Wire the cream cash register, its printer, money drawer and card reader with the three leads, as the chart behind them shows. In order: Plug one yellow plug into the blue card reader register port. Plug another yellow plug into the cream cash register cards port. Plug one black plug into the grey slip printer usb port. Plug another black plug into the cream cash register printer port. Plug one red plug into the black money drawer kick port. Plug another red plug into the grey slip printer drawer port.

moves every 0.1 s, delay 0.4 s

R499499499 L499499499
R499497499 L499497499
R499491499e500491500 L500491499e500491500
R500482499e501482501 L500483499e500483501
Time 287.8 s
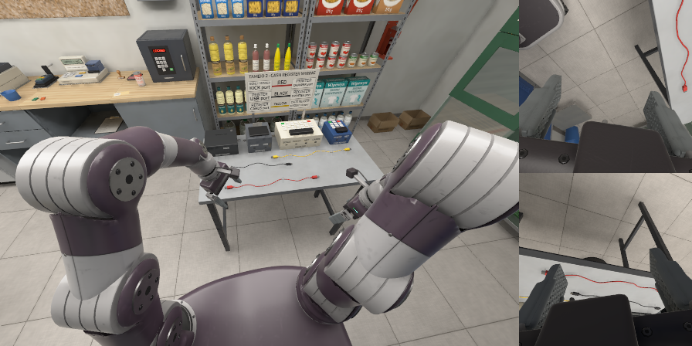C548 R575640332481595523423500437094e554533284 L477635348532594509543477587094e454538287

R500476499e500478499 L499477499e500478500
R499473498e497478497 L499473499e500477497
R499475499e498478498 L499474498e500478498
R499478499e500479500 L499478498e500479499
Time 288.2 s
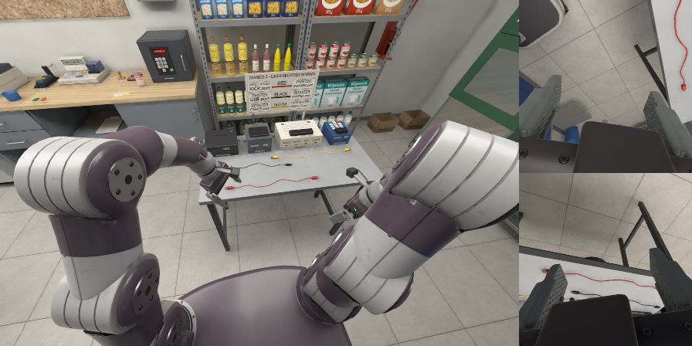C548 R574639332481595523423500437094e554534284 L477634348532594509543477587094e454540287

R499479499e500480500 L500480499e500480500
R500479499e500480500 L500479500e500480500
R500482499e502481502 L499482499e500481501
R499488499e504483504 L499488499e500483504
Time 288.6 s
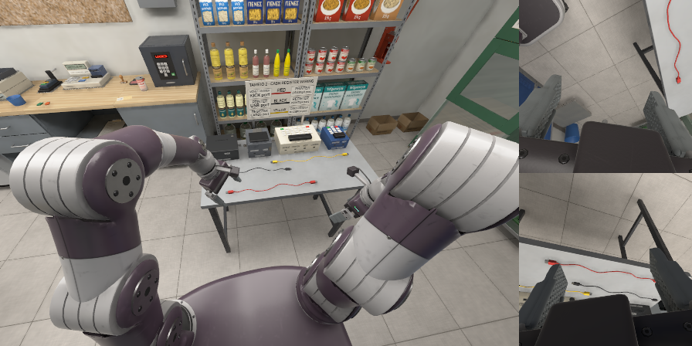C548 R574638332481595523423500437094e553533283 L477633348532594509543477587094e454538287

hold
hold
hold
hold
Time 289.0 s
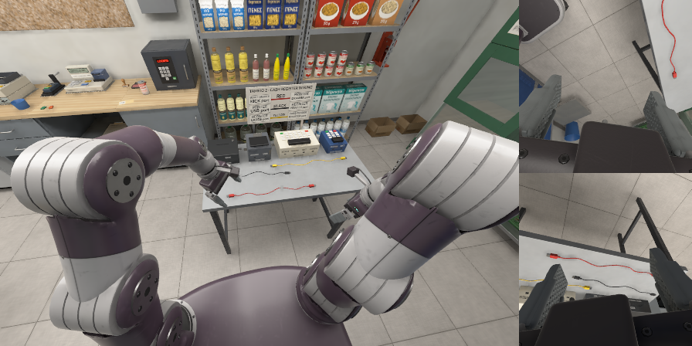C548 R575639332480595523423500437094e554533284 L477635348532594509543477587094e454538287

hold
B501499500
B504496499
B510490499
L501499501 B516484498
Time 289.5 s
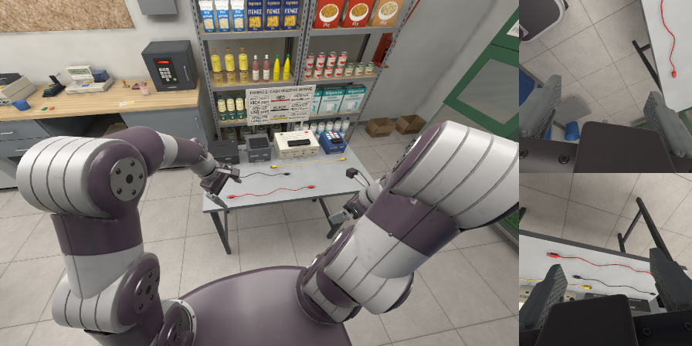C548 R574640332481595523423500437094e554533284 L477635348532594509543477587094e454538288

B522478497
B528473497
B534468496
B538463495
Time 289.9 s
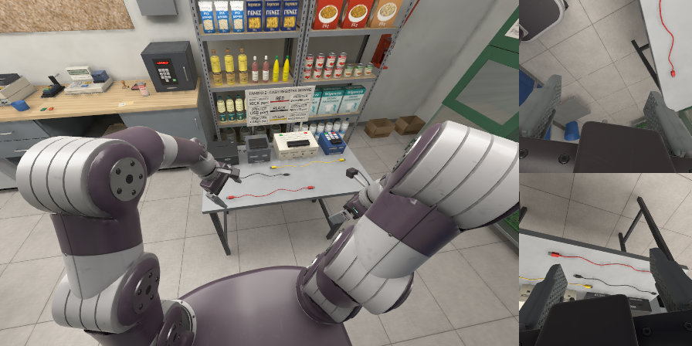C548 R575639332481595524423500437094e556533287 L477635348533594509543476587094e456538290

B541459495
B544457495
B547454495
L500500500 B548453494
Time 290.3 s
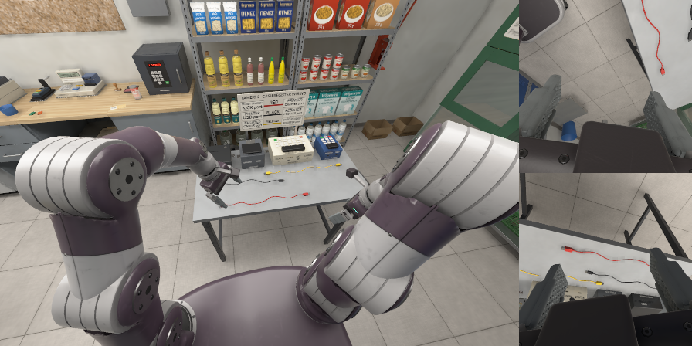C548 R575639332481595524423500437094e554533285 L477635348532594509543477587094e454538288

R500499500 B549452494
B549452494
B548453494
B546455494
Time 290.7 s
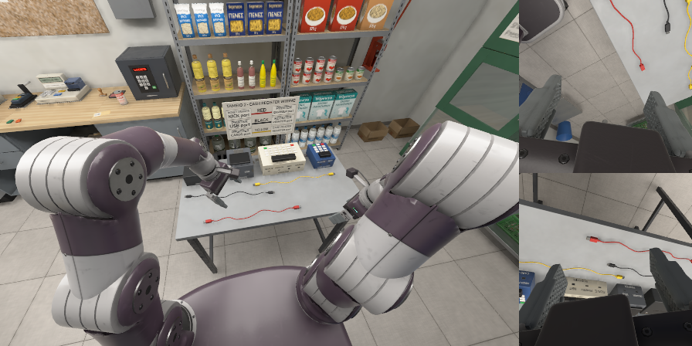C548 R575639332481595523423500437094e556533288 L477635348532594509543477587094e456538291

B544457495
B540461495
B536465496
B532469496
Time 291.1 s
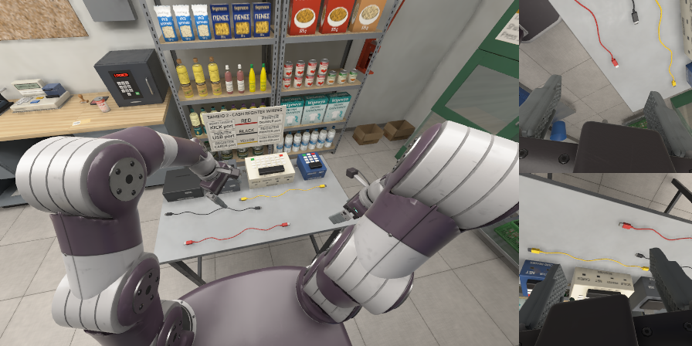C548 R574640332480595523423500437094e556533287 L477635348532594509543477587094e456538290

B526474497
B520480498
B514486498
B509492499
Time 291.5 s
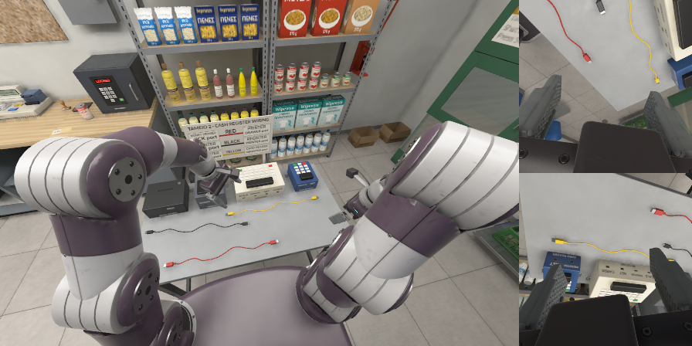C548 R574640331480595523423500437094e554533285 L477635347532594509543477587094e454538288

hold
hold
hold
hold
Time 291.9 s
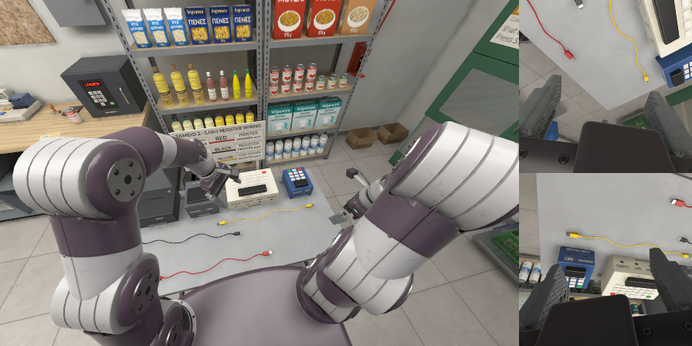C548 R574640331480595523423499437094e553533282 L477635347532594509543477587094e453538286

hold
hold
hold
hold
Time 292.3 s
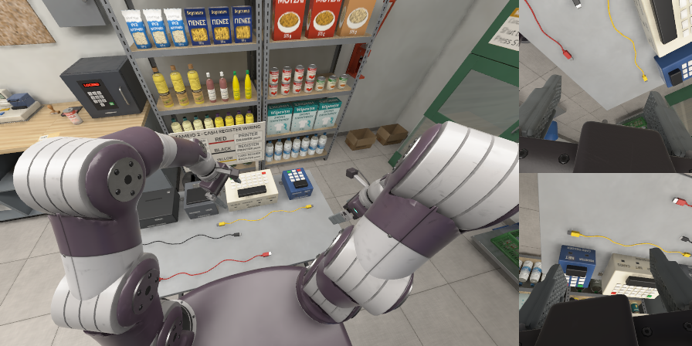C548 R575639332481595523423500437094e554533285 L477635348532594509543477587094e454538288

R497508498501497499460 L496513498503497502460
R496517499502494497460 L494528499506493504460
R496524502503491496460 L492538499508491505460
R496529504503489494468 L490544497509490507476
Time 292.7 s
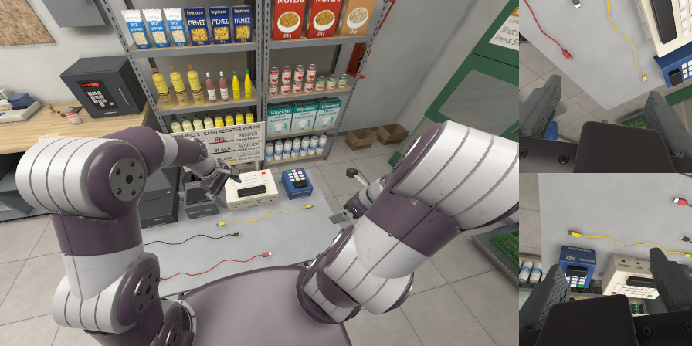C548 R574640332480595523423500437094e554533284 L477635348532594509543477587094e454538287

R497531506502488491500 L489545493509490510500
R499529508501487489500 L488542490508491512500
R502525511500488488500 L488534486506494513500
R504521513499490486500 L490525483504497514500
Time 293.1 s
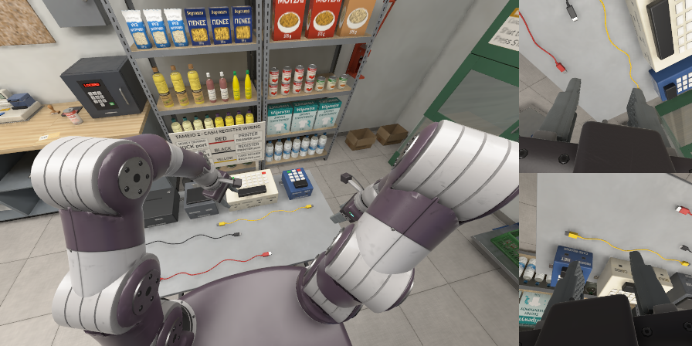C548 R573648333482595524430505429038e558537290 L475648348525595520536472589032e456542292

R506517514499492485500 L492518481502499513500
R507513517499493484500 L493513482501500513500
R506512521498493484500 L493511484500500513500
R504513524497492485500 L493511488498498512500
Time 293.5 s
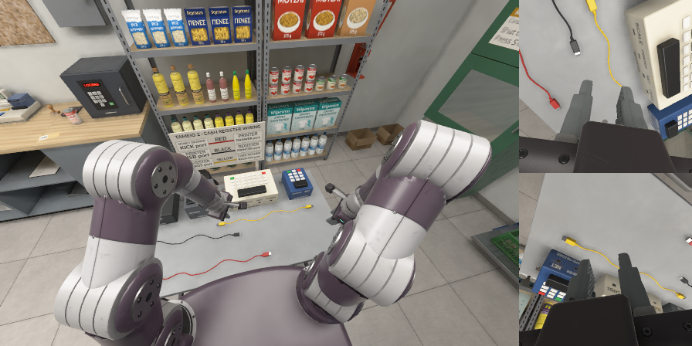C548 R573660336492597522444514418029e560541298 L471664344508595530531469590030e460547296

R502516526496490486500 L492512495498495512500
R499517528496489487500 L492514500498492511500
R496517529496489488500 L492515506497489510500
R493517529495488490500 L492516511496487508500
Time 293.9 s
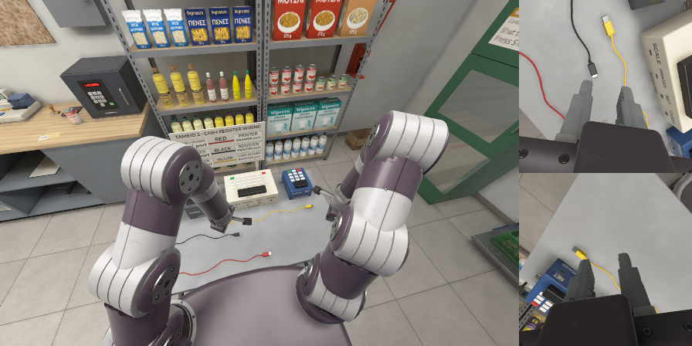C548 R576668345514597518461522411029e560546318 L467671336486594532537475590030e470550301

R491517529494488492500 L494516516496485506500
R490517529493488493500 L494516519496484505500
R489517528493488493500 L494517520496484504500
R489519527494488493500 L494519521496484504500
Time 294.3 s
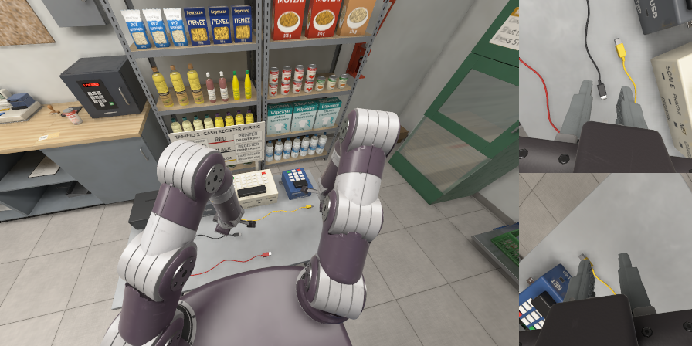C548 R576675355528595515478521405029e555554328 L464677337469592525529484594030e475556306

R489524527495488493500 L494523521496484503500
R489528527495488494500 L494527520497484503500
R491530524496489494500 L495530516497487503500
R493531519498491495500 L495531511498491502500
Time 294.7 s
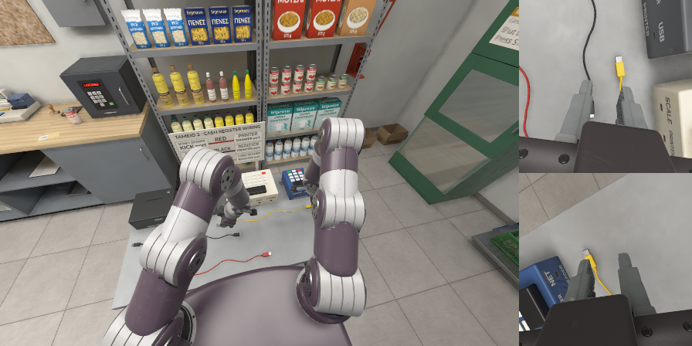C548 R573684367536593509498511401029e549565338 L462685345457590510507492599030e477568315

R495526512500494497500 L496526506499494501500
R497518507501497498500 L497519502500497501500
R498509503 L498510500
hold
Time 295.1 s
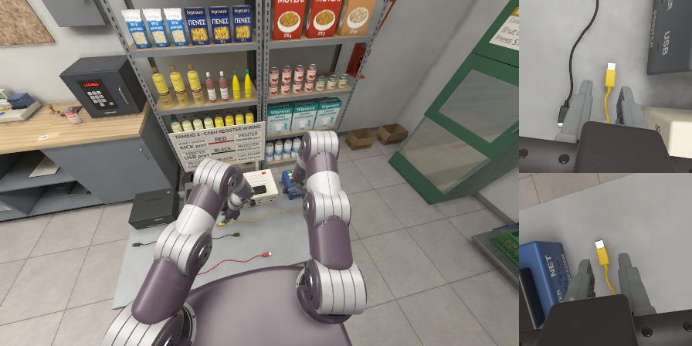C548 R569699379544589508517500402029e542585348 L459698354452587491482500598030e476591325

R499499499501499500500
hold
hold
hold
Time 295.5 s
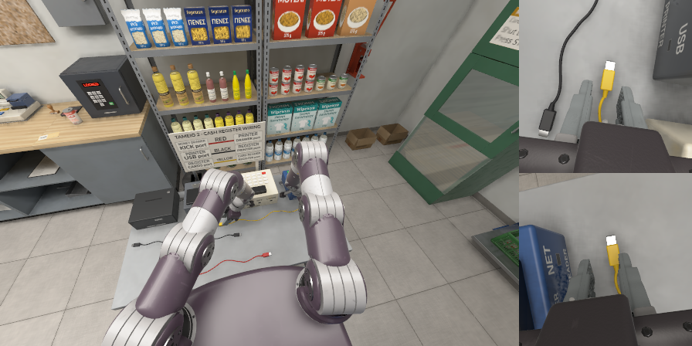C548 R568706383546588509521499402029e541591350 L459706356451587489478501598030e476597326

hold
R500498498
R499497498 L499498498
R499498498
hold
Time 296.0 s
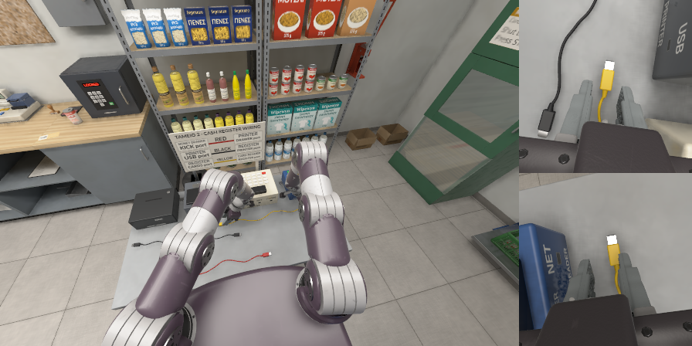C548 R568706383546588510522500402029e541591350 L458706356451587489478500598030e476597326

hold
hold
R502503497 L496503499
R504507495 L492507499
R505509495 L492509499
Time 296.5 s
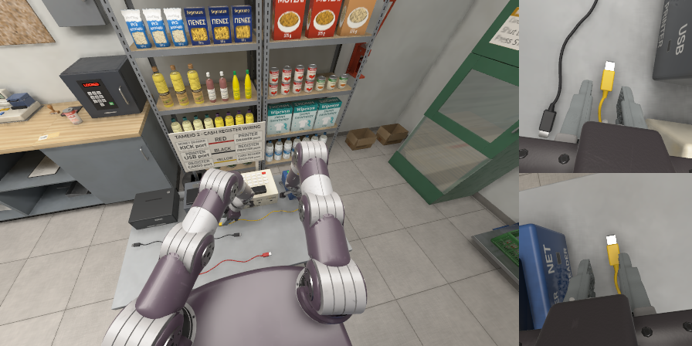C548 R568706383546588510522500402029e541590350 L458705356451587489478500598030e476596326

R505509496 L493510499
R504509496 L494510499
R503509497 L495510498
R502507498 L497508498
R500505498 L499505499
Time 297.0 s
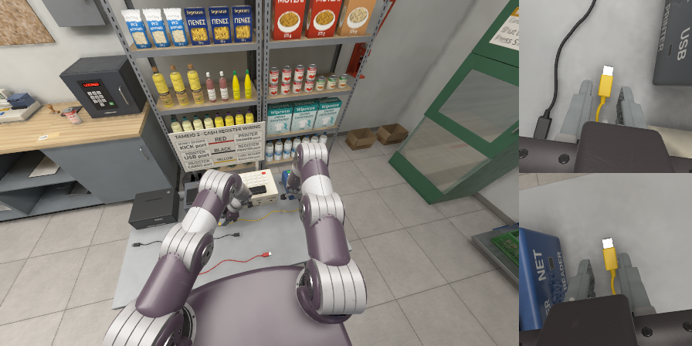C548 R569709381546588510522500402029e542593350 L456708356451587489478500598030e475599327

R499504498 L499504499
R499503499 L499504499
R499503499 L499504499
R499502499 L499503499
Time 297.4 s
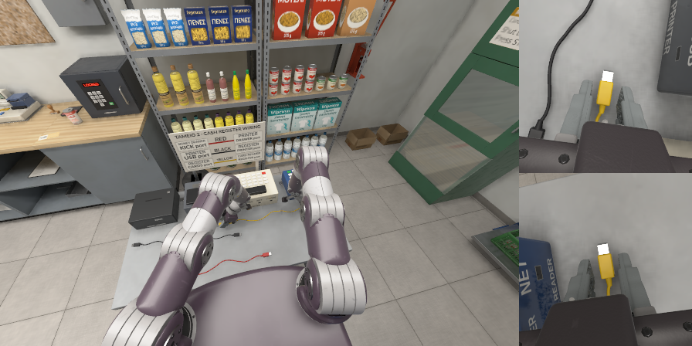C548 R571713381546588510522500402029e543597351 L454713356451587489478500598030e474603328

hold
R499501498
hold
hold
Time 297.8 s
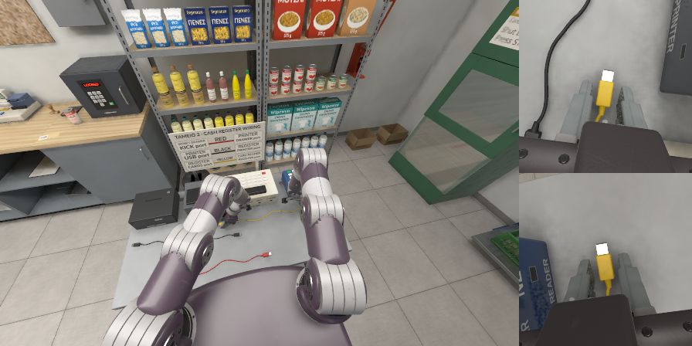C548 R571715381546588510522500402029e543599351 L454715356451587489478500598030e474605328

R499500498 L500500499
R498498498 L500499499
hold
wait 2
R500499499500500500470 L499499499501500500470
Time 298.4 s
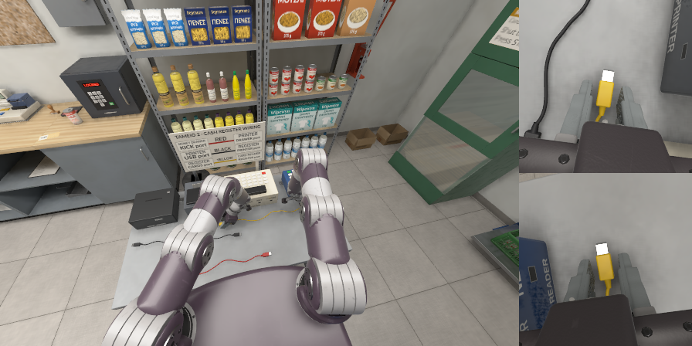C548 R571715381546588510522500402029e543598352 L454715356451587489478500598030e474605328

hold
hold
hold
hold
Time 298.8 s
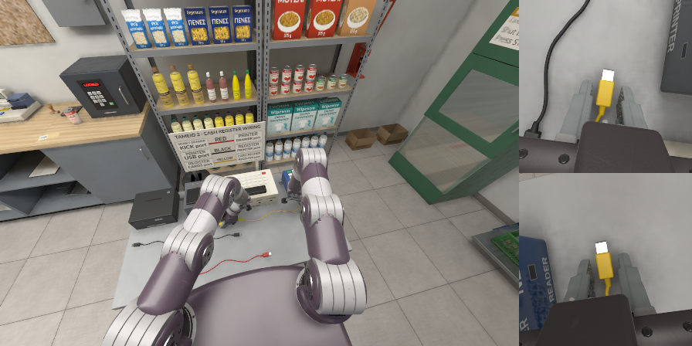C548 R571715380546588510522500402027e543598351 L454715356451587489478500598030e474605328

hold
R499488497500497500500 L503488498500503500500
R498478495500493500500 L508477497500506500500
R498473493500489500500 L516472497500511500500
R497474491500485500500 L522473497499515500500
R496478490500483500500 L526477497499517500500
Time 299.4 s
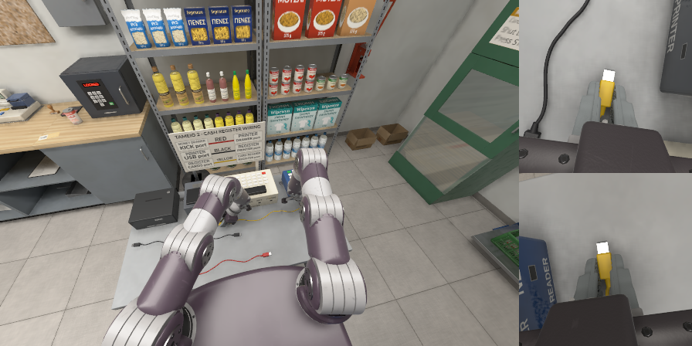C548 R571714380546588510523500403015e543596351 L454715356451587490479500598015e474602328

R496484491500482500500 L527482498500518500500
R496488491500482500500 L528487499500518500500
R496491491500482499500 L529490499500518500500
R495493491500482499500 L529491498500518500500
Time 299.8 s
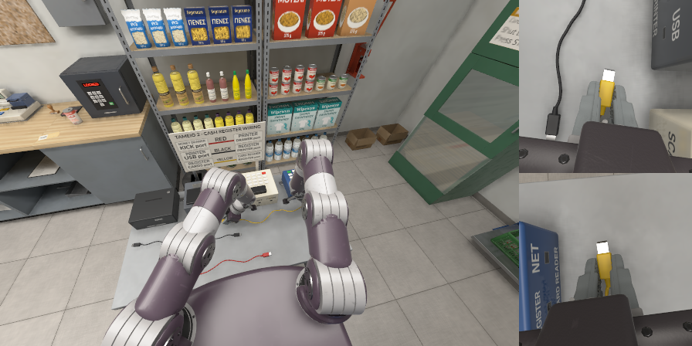C548 R570704379543588518539500408015e544587349 L461704355450587498495500600015e479593325

R495494491500482500500 L529492498500518499500
R495495491500482500500 L529494499500518499500
R495497491500482500500 L529495499500518500500
R495497492500482500500 L530495499500518500500
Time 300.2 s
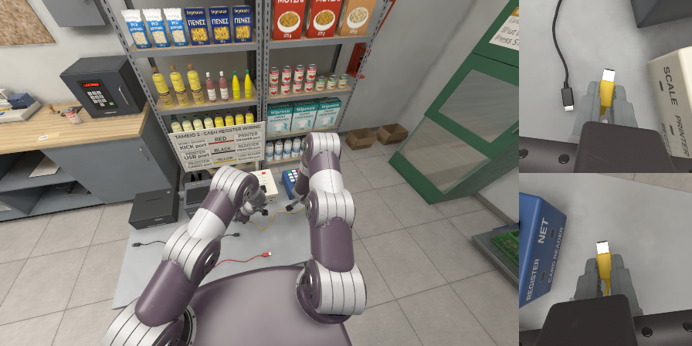C548 R568699375537588530563500422015e545580346 L474698355451587512523500597015e487587319

R496497492500482500500 L530496500500518500500
R495498492500481500500 L529497500500518499500
R495499493500481500500 L529498500500518499500
R495500494500482500500 L528499501500518500500
